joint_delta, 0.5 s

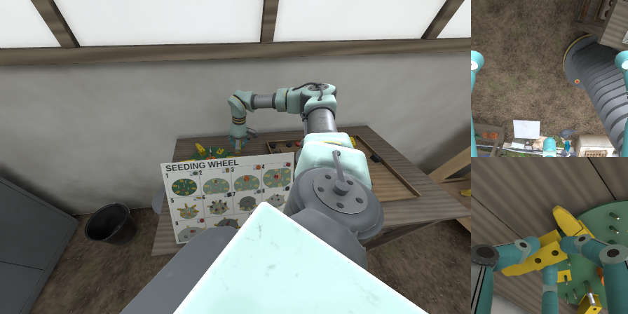R joints 87 74 -102 88 -116 89 104, 441 -522 905, 0 1 -100, 44 90 0, 27, tips 0 -20 146, 18 11 145, -19 12 146. L joints 118 35 -93 90 -113 128 -79, 497 189 1209, 0 0 -100, 0 -100 0, 142, tips 0 82 147, 71 -41 147, -71 -41 147. Torso joints 406. Base. Head -50 46. Camera 78 -64 1442, 44 -53 -72, -77 -64 0

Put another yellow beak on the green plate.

R464321532272527500621486t500507497i494497498m507493496 L501501501504500501503500 B500500500
